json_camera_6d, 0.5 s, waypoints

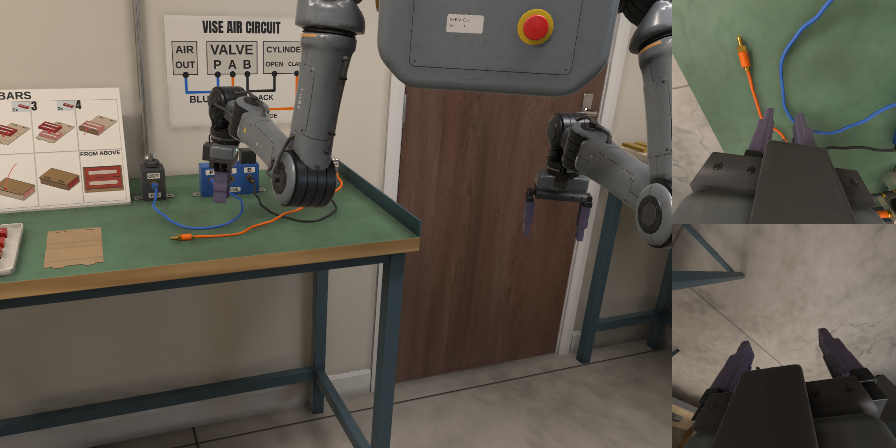R 444 15 1321, -4 93 35, 98 10 -15, 94. L -258 -66 1453, -14 93 35, 1 -35 94, 30. Base. Camera 545, 4 -93 -35
{"right": {"position": [0.444, 0.015, 1.321], "rotation": [0.173, -0.343, 0.923, 0.984, 0.096, -0.149], "gripper": 0.094}, "left": {"position": [-0.258, -0.066, 1.453], "rotation": [-0.991, -0.131, -0.037, 0.012, -0.353, 0.936], "gripper": 0.030}, "base": [0.000, 0.000, 0.000]}

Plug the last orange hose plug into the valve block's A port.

{"right": {"position": [0.444, 0.015, 1.321], "rotation": [0.173, -0.343, 0.923, 0.984, 0.095, -0.149], "gripper": 0.094}, "left": {"position": [-0.324, -0.013, 1.393], "rotation": [-0.950, 0.007, -0.311, -0.295, -0.347, 0.891], "gripper": 0.030}, "base": [0.000, 0.000, 0.000]}
